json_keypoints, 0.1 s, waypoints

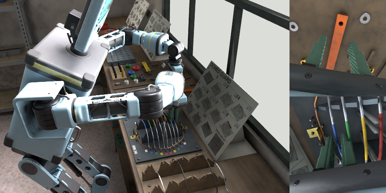R 485 77 71, 0 -1 -100, -95 -31 0, 13. L 498 418 72, 0 0 -100, -30 95 0, 40. Base. Camera 464 -1029 868, -8 85 -52, 100 8 -4
{"right": {"points": [485.0, 77.5, 190.9, 500.8, 81.8, 70.9, 469.6, 71.7, 70.9]}, "left": {"points": [498.0, 418.7, 192.5, 488.5, 446.9, 72.4, 506.5, 389.9, 72.5]}, "base": [0.0, 0.0, 0.000]}

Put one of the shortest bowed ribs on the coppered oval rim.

{"right": {"points": [485.4, 66.8, 240.9, 501.5, 71.9, 121.0, 470.4, 61.7, 120.8]}, "left": {"points": [498.7, 419.7, 192.5, 489.3, 447.9, 72.4, 507.3, 390.9, 72.5]}}
